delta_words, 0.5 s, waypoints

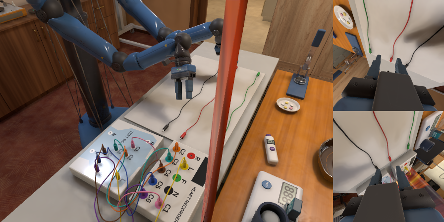R 64 556 723, 1 74 -67, 73 -47 -50, 42. L 324 568 1027, 45 87 19, -79 29 53, 43. Base. Camera 677, -1 66 75, 100 1 0

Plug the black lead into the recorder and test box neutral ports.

R left 62 down 60 near 57 tipnear 5 ccw 4 tipleft 28 L left 10 down 52 away 113 tipaway 29 ccw 2 tipright 3 close 1 B500500500
